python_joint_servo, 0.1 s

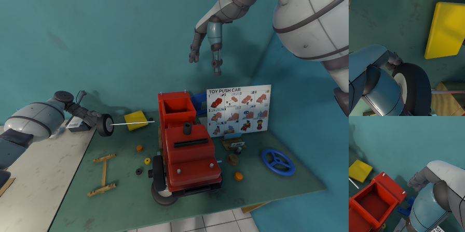R joints 112 51 -48 122 78 -102 48, 618 -176 1283, -1 0 -100, 97 26 -1, 119, tips 21 -14 152, 30 130 154, 6 130 155. L joints 84 43 -50 55 111 -109 68, 747 314 933, -54 -84 -2, -8 3 100, 119, tips 22 11 152, 30 -135 150, 6 -135 154. Torso joints 448. Base. Head -9 41. Camera 216 -12 1412, 74 -11 -66, -15 -99 0
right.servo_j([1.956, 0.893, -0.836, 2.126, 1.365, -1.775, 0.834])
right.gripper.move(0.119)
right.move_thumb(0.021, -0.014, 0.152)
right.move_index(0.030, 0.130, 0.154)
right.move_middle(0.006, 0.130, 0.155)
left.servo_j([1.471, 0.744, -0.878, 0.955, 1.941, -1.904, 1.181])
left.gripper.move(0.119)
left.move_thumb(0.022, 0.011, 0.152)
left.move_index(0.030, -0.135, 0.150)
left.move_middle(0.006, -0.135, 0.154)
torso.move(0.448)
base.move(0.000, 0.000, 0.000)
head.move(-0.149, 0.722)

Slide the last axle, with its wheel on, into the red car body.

right.servo_j([1.955, 0.895, -0.835, 2.127, 1.366, -1.775, 0.834])
left.servo_j([1.448, 0.732, -0.869, 0.940, 1.978, -1.903, 1.245])
left.gripper.move(0.110)
left.move_thumb(0.018, -0.011, 0.154)
left.move_index(0.028, -0.110, 0.156)
left.move_middle(0.008, -0.111, 0.156)
head.move(-0.152, 0.720)
